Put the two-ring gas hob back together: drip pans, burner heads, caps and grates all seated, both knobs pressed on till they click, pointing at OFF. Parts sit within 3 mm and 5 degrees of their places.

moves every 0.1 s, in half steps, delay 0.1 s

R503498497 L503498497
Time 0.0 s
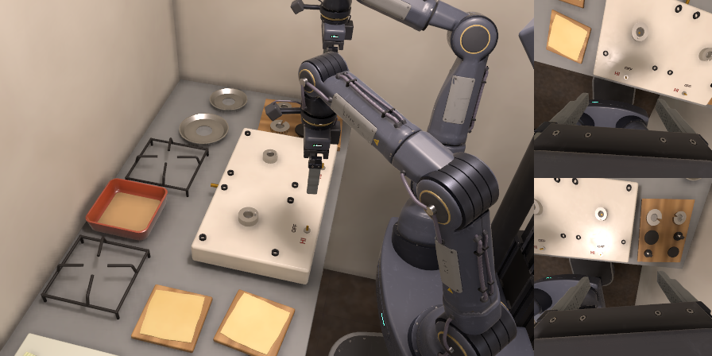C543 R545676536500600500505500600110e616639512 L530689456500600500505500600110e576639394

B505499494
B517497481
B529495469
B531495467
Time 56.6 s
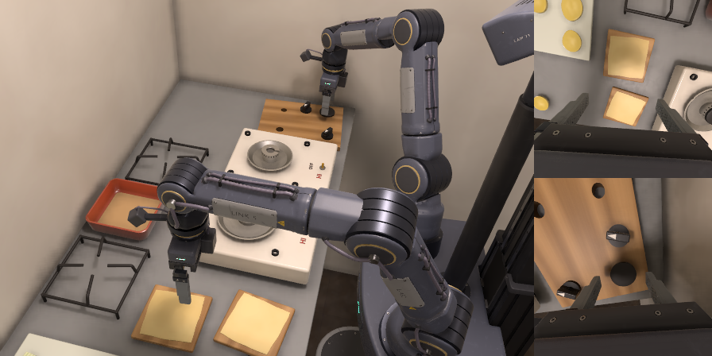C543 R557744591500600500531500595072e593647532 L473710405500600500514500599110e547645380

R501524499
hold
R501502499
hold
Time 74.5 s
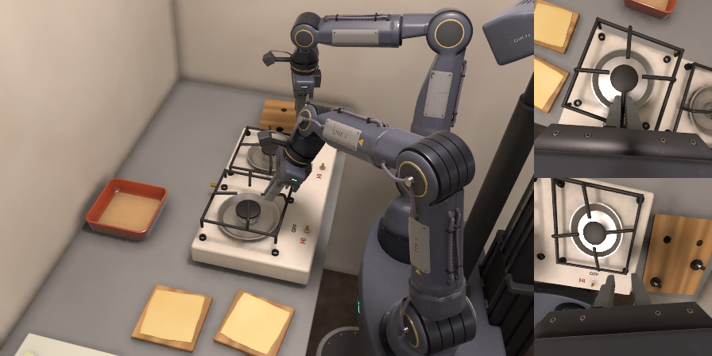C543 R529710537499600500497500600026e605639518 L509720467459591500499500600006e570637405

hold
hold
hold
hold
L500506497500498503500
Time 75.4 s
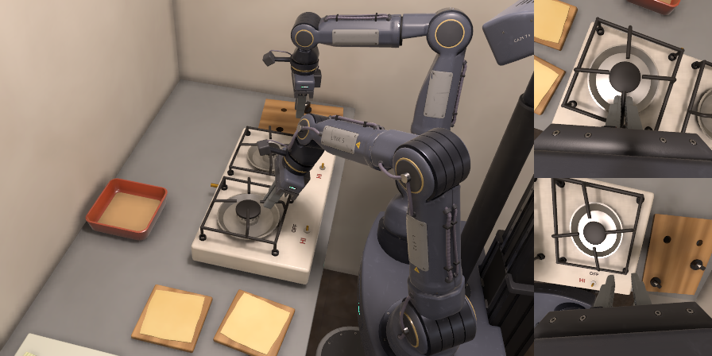C543 R530710537499600500497500600026e605639518 L509726467458591499498500600006e569638408

L501510499
hold
L503500497
hold
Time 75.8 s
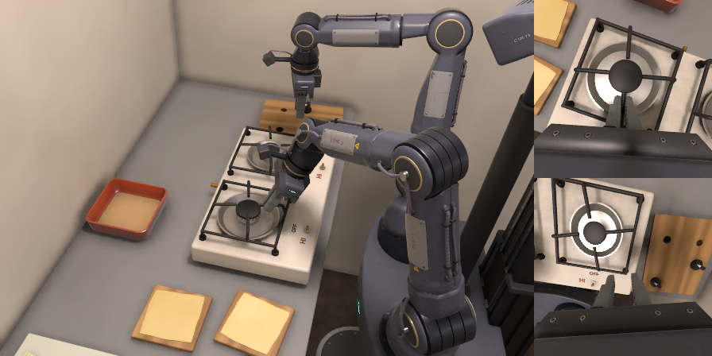C543 R530710537499600500497500600026e605639518 L509728467458591499497500600006e569638408

hold
R501498499500500500504 L500500497500500500520
hold
hold
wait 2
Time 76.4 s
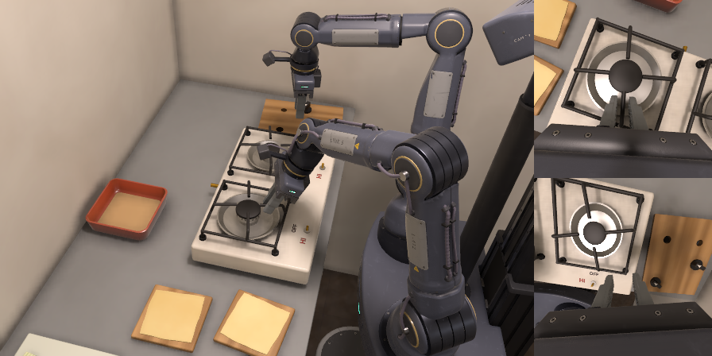C543 R529710537500600500497500600030e605639518 L508728467458591499498500600026e569638408

hold
R505502511500496497500 L501484496
R509510538501486496500 L497456491
R516522571502472493500 L479440467502500493500
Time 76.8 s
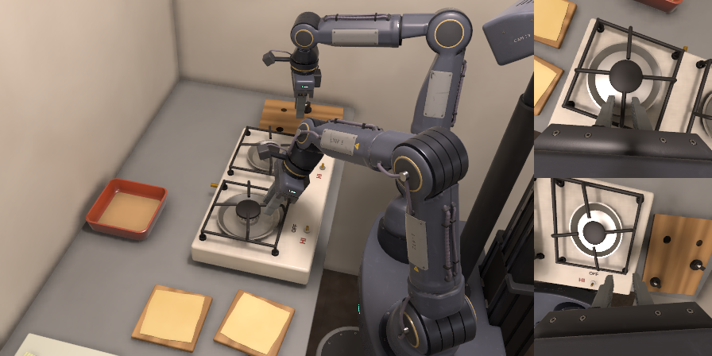C543 R530711539501600500495500600030e604640519 L508726467458591499498500600026e570638406

R523534598503454489500 L453446429502500482500
R524542614504444485500 L435458401500500475500
R526548622506440483500 L427458390500500475500
R526548622509438486500 L429458393500500475500
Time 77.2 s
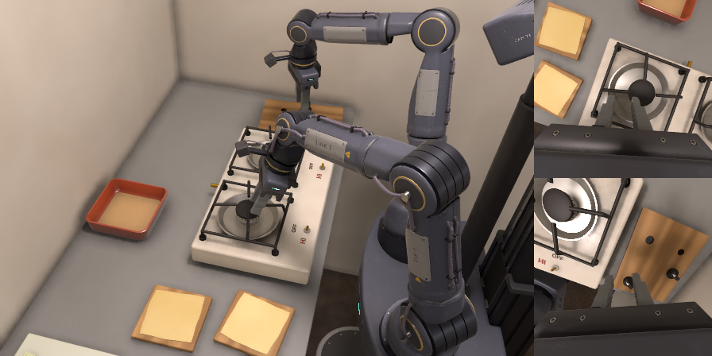C543 R534717557508600503467500594030e598641522 L499716454469595499498500600026e565637397

R526546625510438487500 L431456391500500475500
R524546622511440489500 L431458394500500475500
R521550613513444490500e480528542 L432458399500500475500
R516554585510458493500 L443470413499500479500
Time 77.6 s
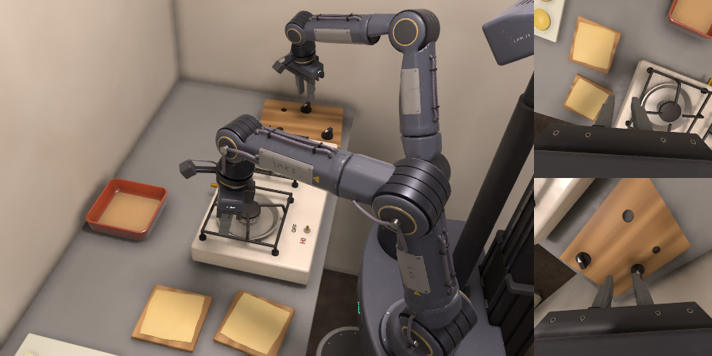C543 R539729587515598516425501566030e588648533 L482705429490600500497500600026e554641389

R508552540506480497500 L466492441500500486500
R503540509 L482504467499500493500
L493502484
L499500496500500500500
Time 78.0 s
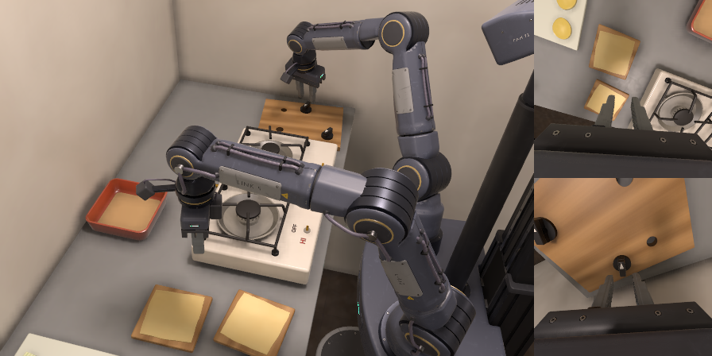C543 R541740596515597521417501555030e587651536 L475703418500600500498500600026e548644389

hold
R500498497
hold
hold
R501498496
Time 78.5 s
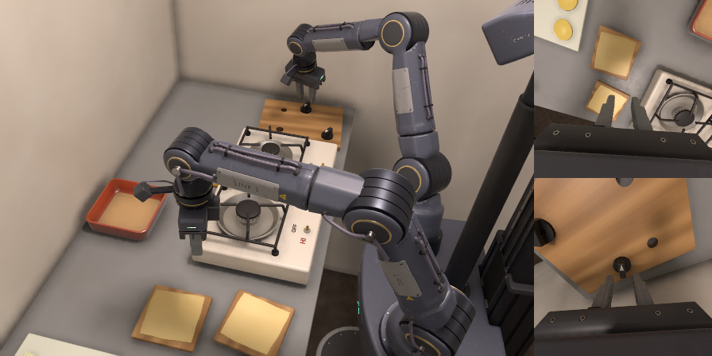C543 R541740596514597521417500555030e587651536 L474704418500600500498500600026e548644389

hold
R500498497 L503498497
hold
hold
R503512500501494501500
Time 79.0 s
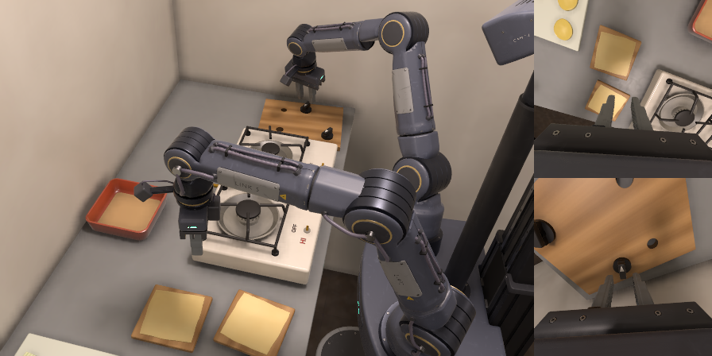C543 R541740595514597521417500555030e586651536 L474703418500600500498500600026e548644389

R503526500503492500500
R503532500501494499500
R501526499
R503514497
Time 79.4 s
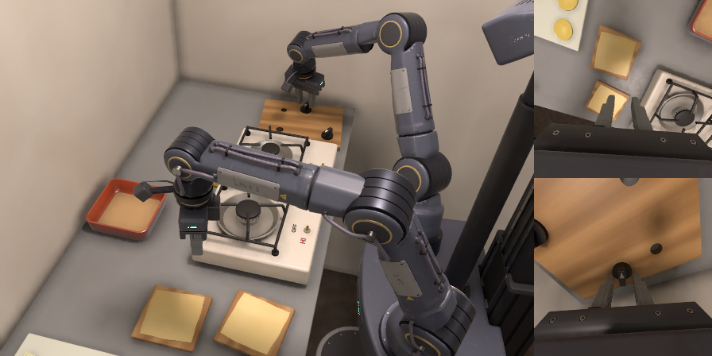C543 R541746596514596522414500552030e585652538 L474703418500600500498500600026e548644389

R503502497
hold
hold
R501498499501500501470
hold
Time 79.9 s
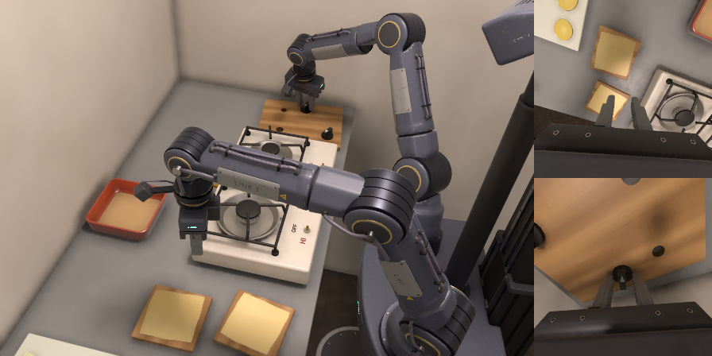C543 R541747596514596523414500552030e585652538 L474703418500600500498500600026e548644389

R501498499500500500500
hold
hold
hold
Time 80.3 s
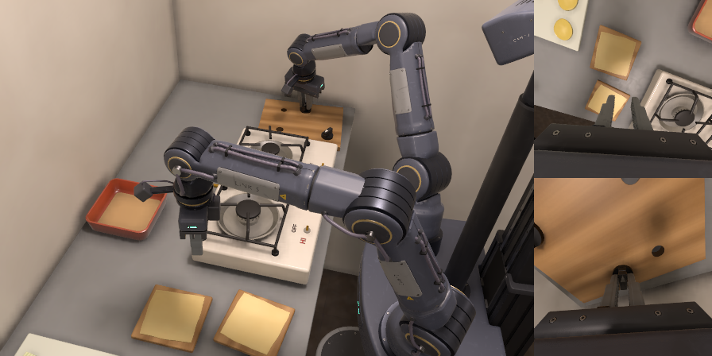C543 R541747596513596523414500552013e585652538 L474703418500600500498500600026e548644389

hold
hold
R503480494500502500500
R502452490500504500500
R503434460500516500500
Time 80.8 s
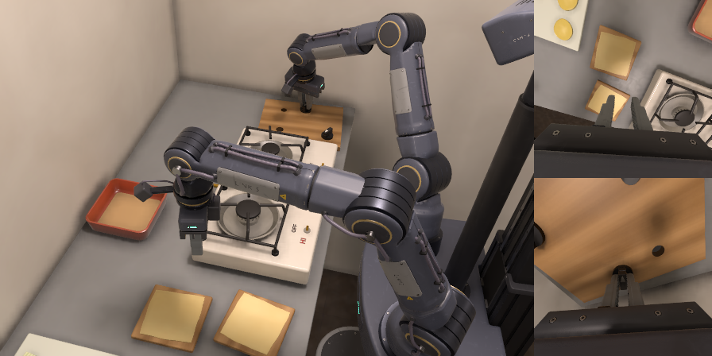C543 R541744595514596522415500553012e586651536 L474703418500600500498500600026e548644389

R508436411500538500500
R512444377500554500500
R512448366500558500500
R513450367499558499500
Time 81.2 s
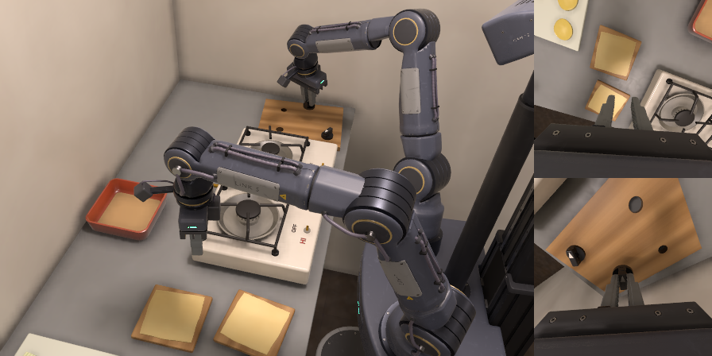C543 R542732579518596519430499571012e592645529 L475703418500600500498500600026e548644389

R512448366497560500500
R511448362497562500500
R511448362499562499500
R511448362499560499500
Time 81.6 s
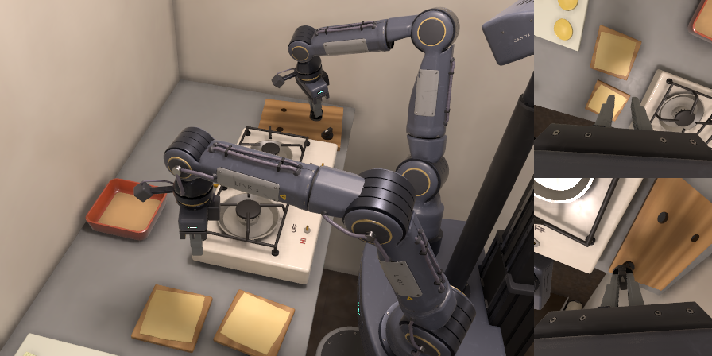C543 R544720548525597508472499596012e602640519 L475703418500600500498500600026e548644389

R509450363497560500500
R509476371497556500500
R509522391499548499500
R504552429497532500500
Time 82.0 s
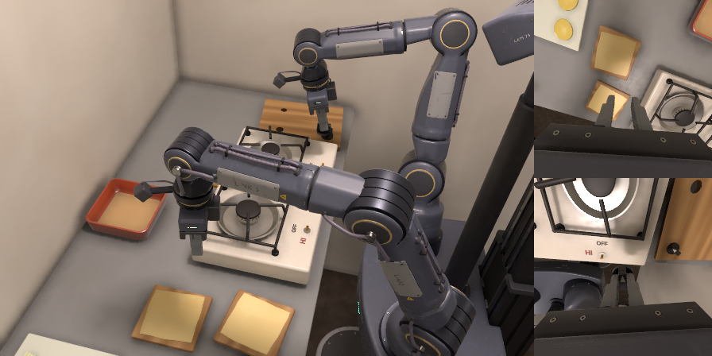C543 R546713523526597498510499600012e607639517 L475703418500600500498500600026e548644389

R502560465
R502546490499504501500
R501522499
hold
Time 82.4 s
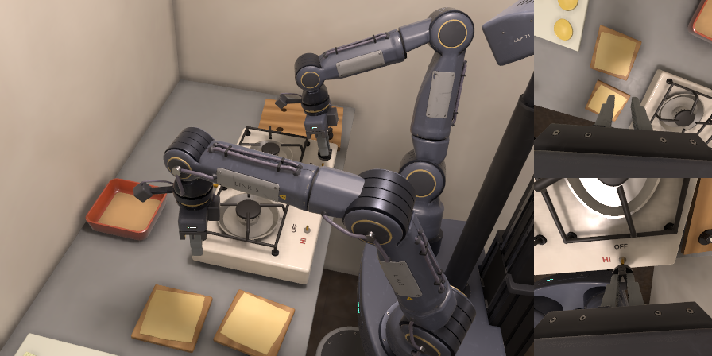C543 R546724514526596494524500597012e605639518 L474703418500600500498500600026e548644389

hold
hold
R501508499500498500500
R501518499500496500500
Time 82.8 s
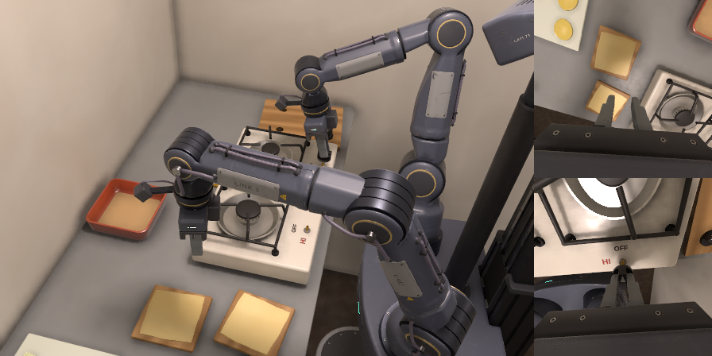C543 R546725514525597494524500597012e604639518 L475703418500600500498500600026e548644389

R501520499
R500518500
R503516500
R503516500
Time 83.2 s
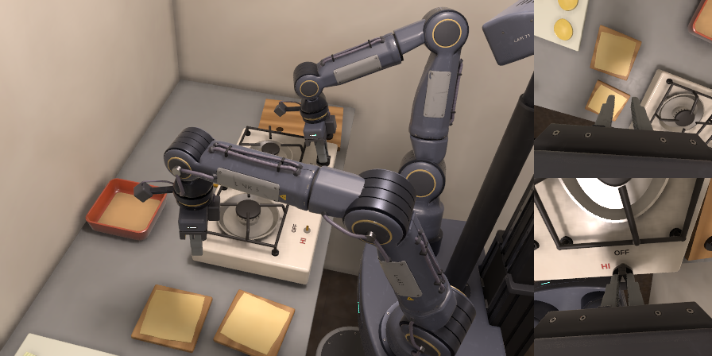C543 R546730514526596494522500598012e602640519 L474703418500600500498500600026e548644389

R501516499
R501514499
R501508499
hold
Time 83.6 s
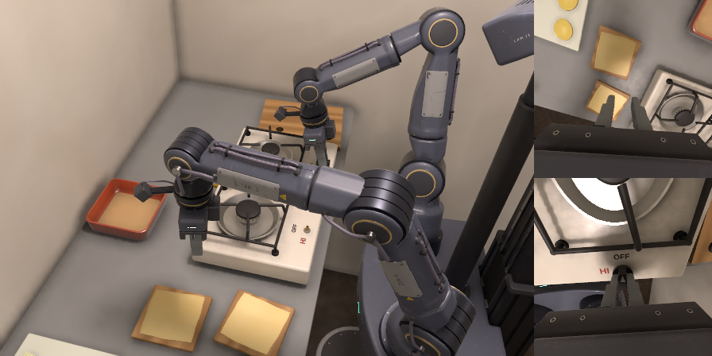C543 R546733514525597494522500598012e601640519 L474703418500600500498500600026e548644389

hold
R501504499
R501508499
R501512499
R501516499
R501520499
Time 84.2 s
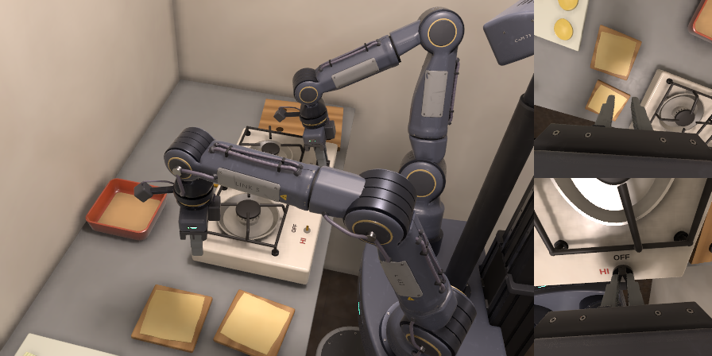C543 R546733514526596494522500598012e600640519 L475703418500600500498500600026e548644389

R501522499
R501524499
R501522499
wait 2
R501516499
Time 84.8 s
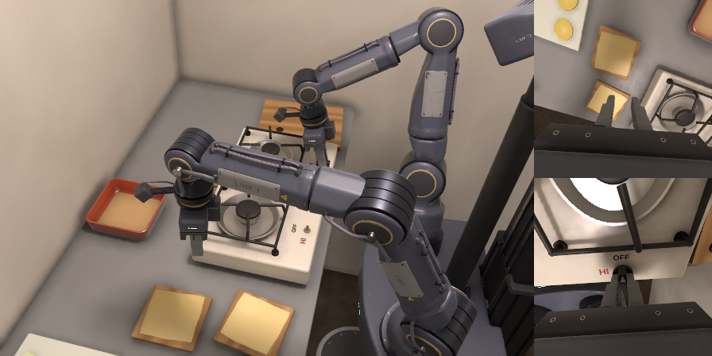C543 R546733514526596494522500598012e600640520 L475704417500600500498500600026e548644389

R501508499
R501502499
R501496499
hold
hold
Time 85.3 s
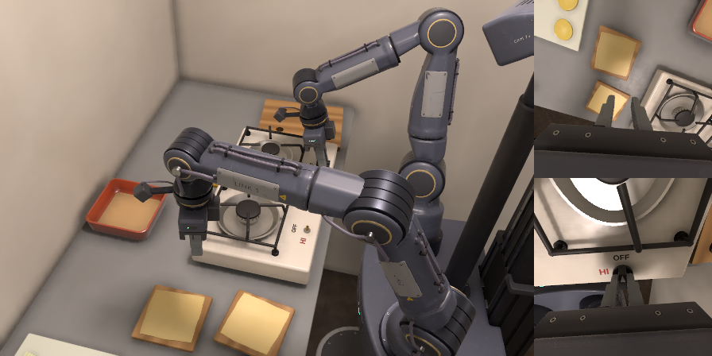C543 R546733514526596494522500598012e600640519 L474704418500600500498500600026e548644389

hold
hold
R501498499
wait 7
R501500499500500500519
hold
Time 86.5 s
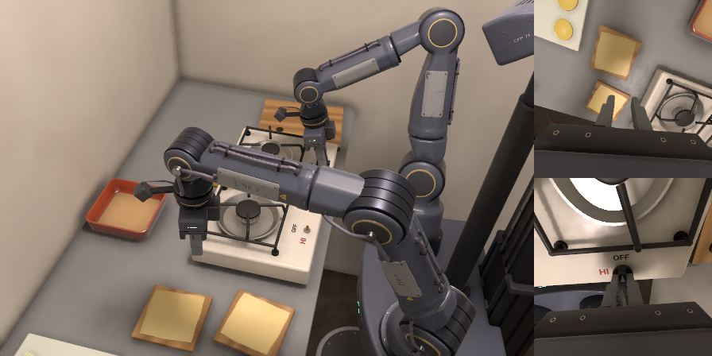C543 R546733514525597494522500597011e601640519 L474703418500600500498500600026e548644389

hold
hold
R503492500
R503468503500496500500
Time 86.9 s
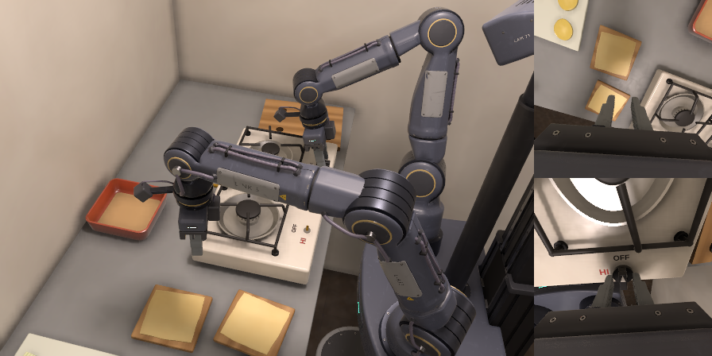C543 R546733514526596494523500597030e600640519 L474703418500600500498500600026e548644389

R504452516500488503500
R512470558501466510500
R518498599501444516500
R521512616500432517500
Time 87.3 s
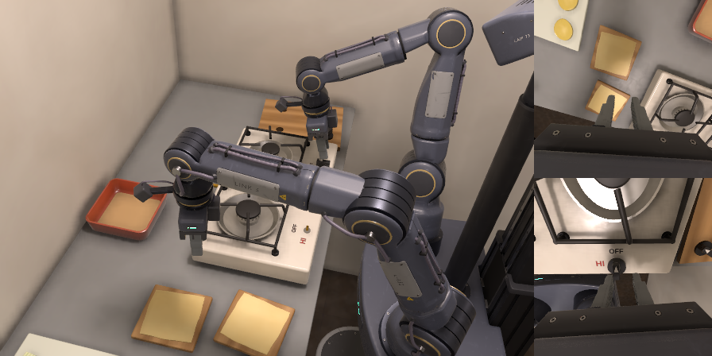C543 R547727519523597497511501599030e606639518 L474703418500600500498500600026e548644389

R522514618498430518500
R522514618495430518500
R521516616494430517500
R520522609494432517500
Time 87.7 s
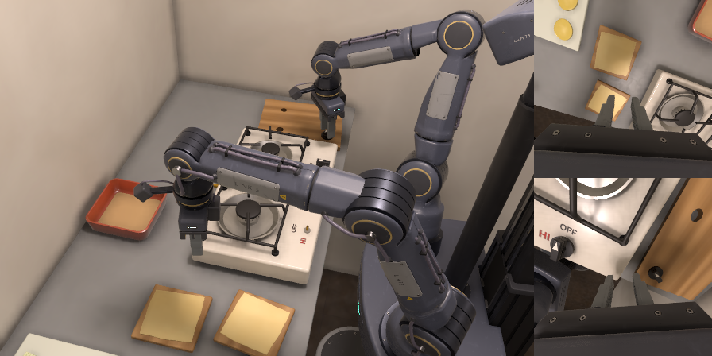C543 R551730544510599503461501592030e611639515 L475703418500600500498500600026e548644389

R518530591494442514500
R512540553497468506500
R505542520500488503500
R501526499
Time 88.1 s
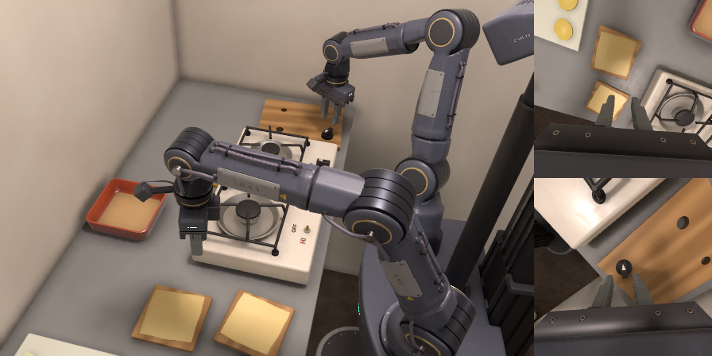C543 R555738564500600500428500570030e605639519 L474703418500600500498500600026e548644389

hold
hold
hold
R500514500501498499500
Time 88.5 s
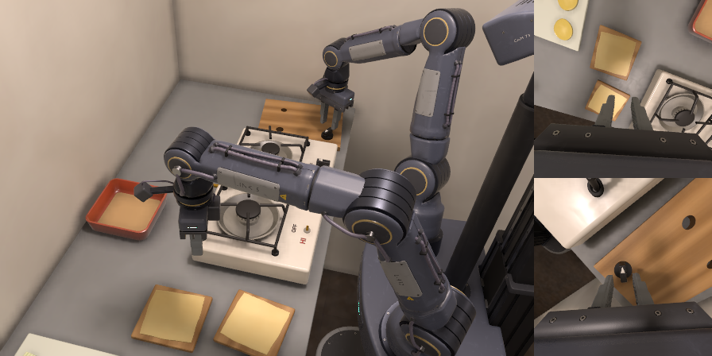C543 R555740563499600500428500569030e605639519 L475703418500600500498500600026e548644389

R500530500500494497500
R501534499
R501526499
R501514499
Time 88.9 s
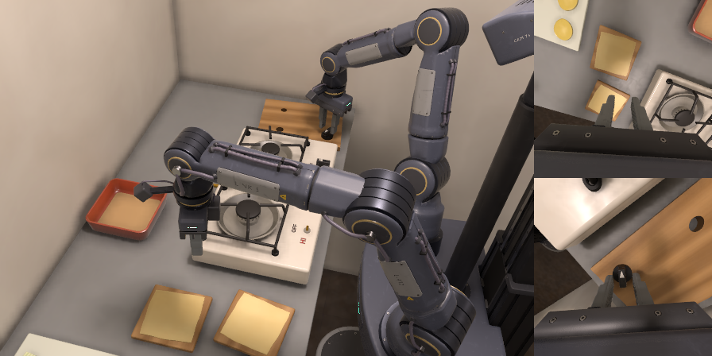C543 R555745563501600500426501567030e602640521 L474703418500600500498500600026e548644389

hold
hold
hold
R501498499501500501470
hold
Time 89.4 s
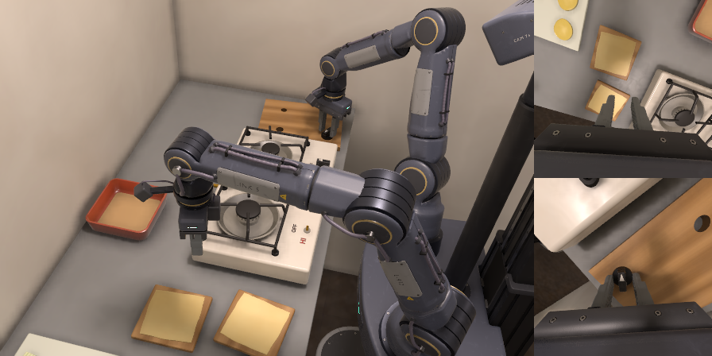C543 R555747563501600500426501567030e601641522 L475703418500600500498500600026e548644389

hold
hold
hold
hold
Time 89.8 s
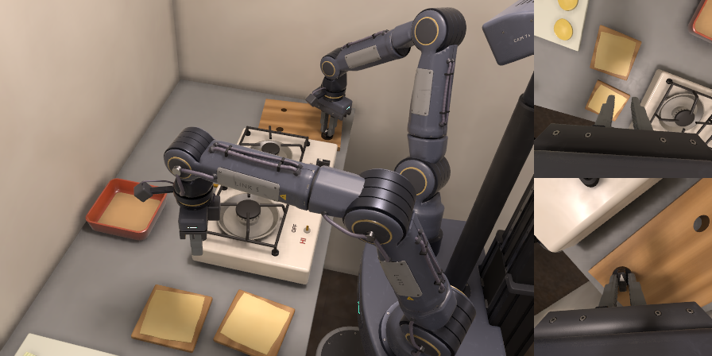C543 R555747563500600500426500567013e601641521 L474703418500600500498500600026e548644389

hold
hold
R501482499
R503452497
R498426477500506500500
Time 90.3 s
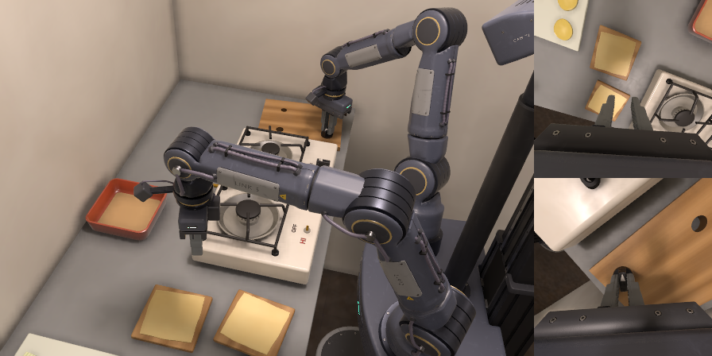C543 R555744563500600500426500567013e601640521 L474703418500600500498500600026e548644389

R490418443500516500500
R482430409500526500500
R478454385499534499500
R474470369497538500500
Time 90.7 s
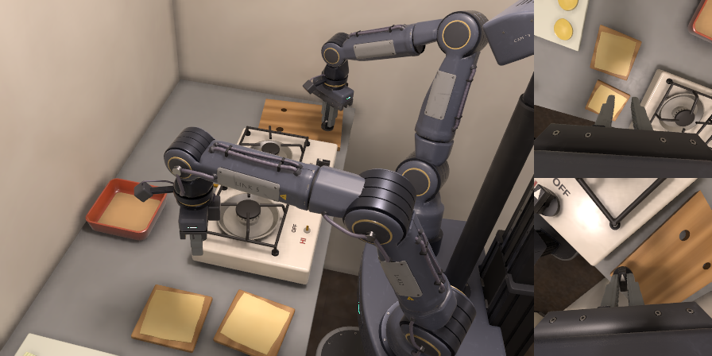C543 R552729550500600501436499577013e612638514 L475703418500600500498500600026e548644389

R474476367497538500500
R474476367499538501500
R474474364500540500500
R475474365497540500500
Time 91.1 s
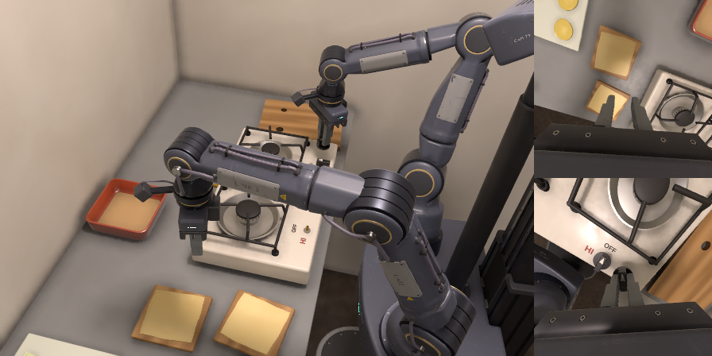C543 R545723518500600501464499593013e619639512 L475703418500600500498500600026e548644389

R472476365497540500500
R472476365497538500500
R474476367497538500500
R474476367497538500500
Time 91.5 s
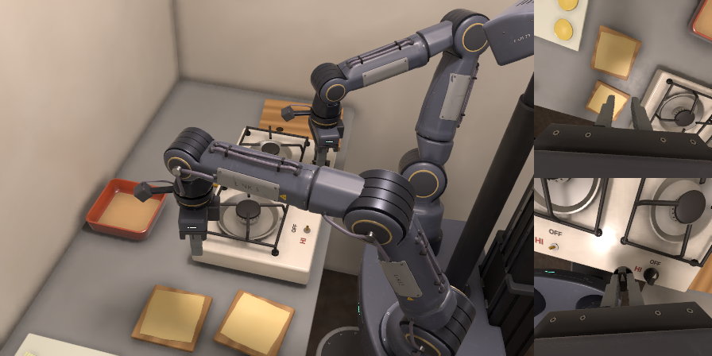C543 R539718490500600501492500600013e610639517 L474703418500600500498500600026e548644389

R472476365497540500500
R475492377497536500500
R479522389499532501500
R486546422499522501500
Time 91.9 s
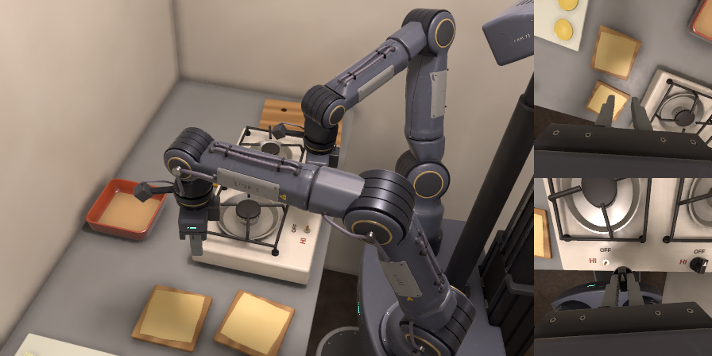C543 R534716466501600500516500599013e594639517 L474703418500600500498500600026e548644389

R494554462497510500500
R499544490
R501522501
hold
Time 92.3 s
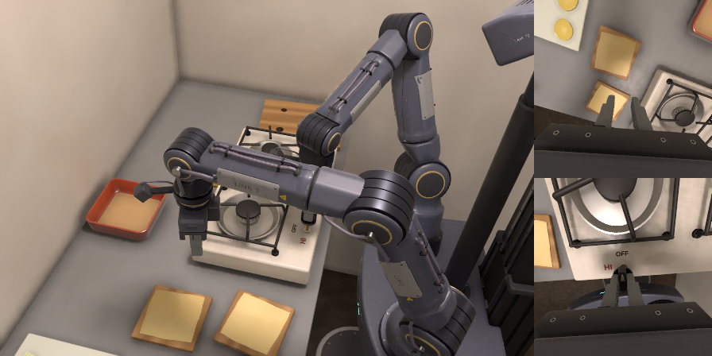C543 R532725459500600499524501597013e581641515 L474703418500600500498500600026e548644389

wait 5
R501500501
hold
hold
hold
R501508499
R503518497501500501500e483506503
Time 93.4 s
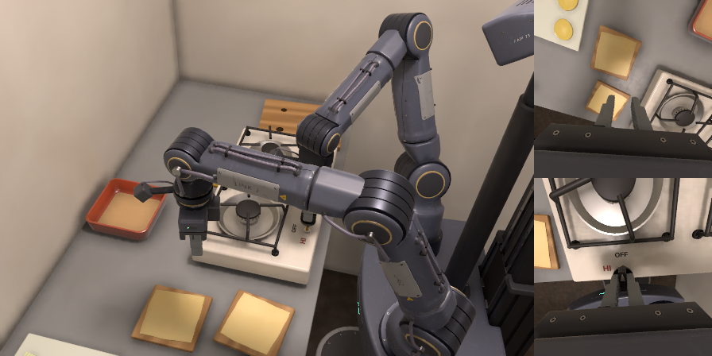C543 R532726459500600499524501597013e581641515 L474703418500600500498500600026e548644389

R503522500
R501518501
R503516500
R503516500
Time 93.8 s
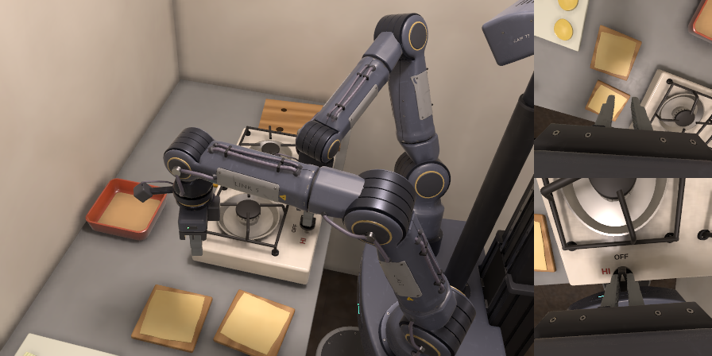C543 R532730459500600500523500597013e579642515 L474703418500600500498500600026e548644389

R501516499
R501514499
hold
R503502500
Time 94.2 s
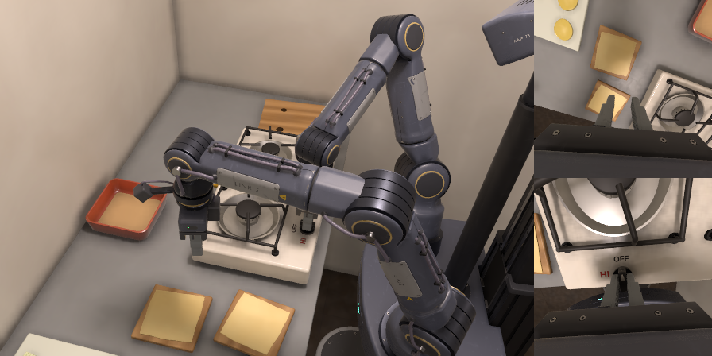C543 R532733459500600500524500597013e577642515 L474703418500600500498500600026e548644389

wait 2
R503506500
R503508500
R503512500
R501516501
R501518501
R501520501
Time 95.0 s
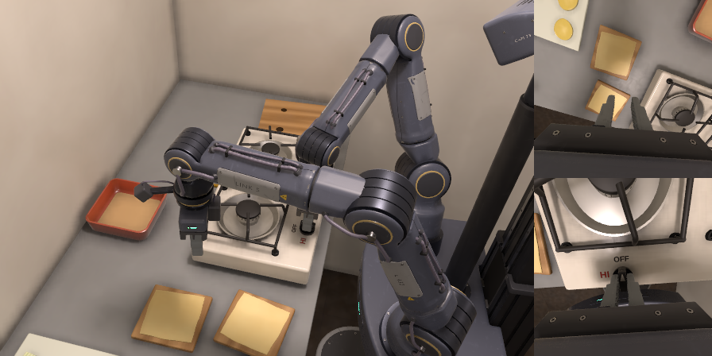C543 R532734459500600500523501597013e577642515 L475703418500600500498500600026e548644389

R501520501
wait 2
R501514501
R501508501
R501502501
R503498500
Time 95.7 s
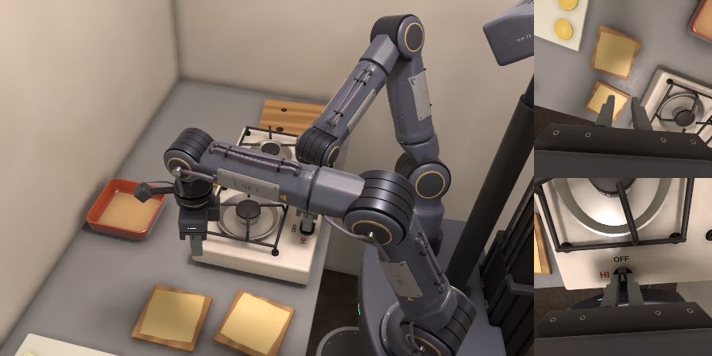C543 R532734459500600500523500597013e577642515 L474704417500600500498500600026e548644389

R503496500
hold
hold
R503498500
hold
L503500500
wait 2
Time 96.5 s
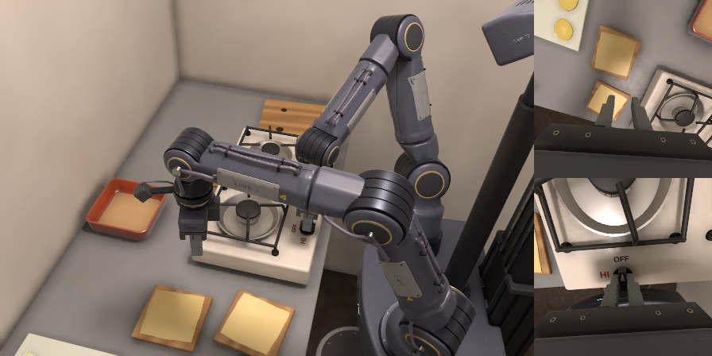C543 R532734459500600500523501597013e577642515 L475704418500600500498500600026e548644389

hold
hold
hold
R503498500500500500531
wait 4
R500500500
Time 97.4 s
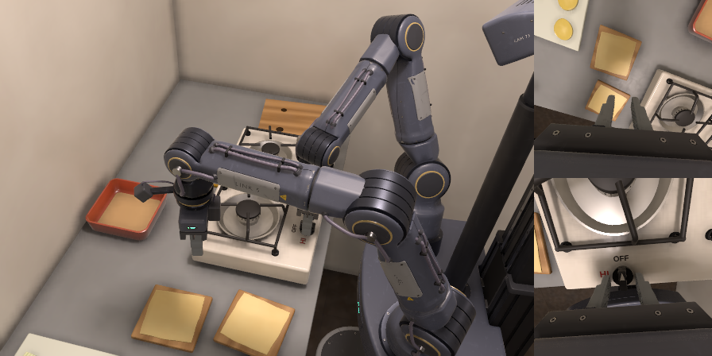C543 R533733459500600500523500597044e577642515 L475704418500600500498500600026e548644389

R500494500
R503468503
R504444516
R511440554500498500500
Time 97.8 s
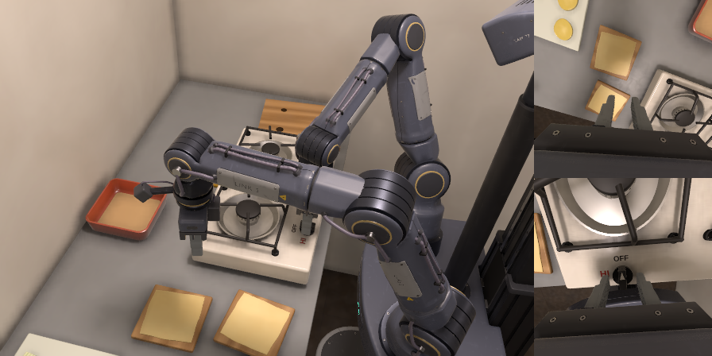C543 R532731459500600500523500597044e579642515 L474704418500600500498500600026e548644389

R514446592501496499500
R518450611501494499500
R518450613500494500500
R518450616500494500500
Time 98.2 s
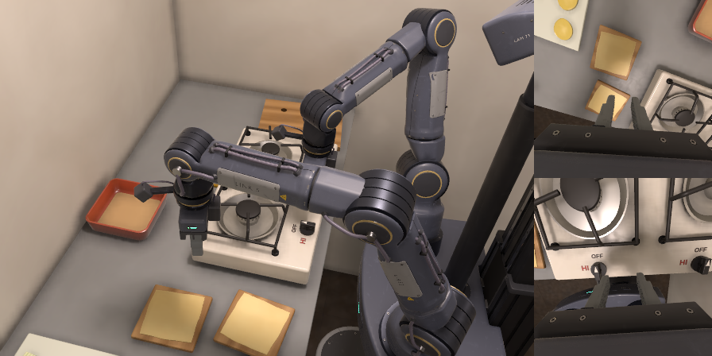C543 R535718479500600500520500598044e604639518 L475704418500600500498500600026e548644389

R518452613503494500500
R517452612503494500500
R517456604503494500500
R513472577
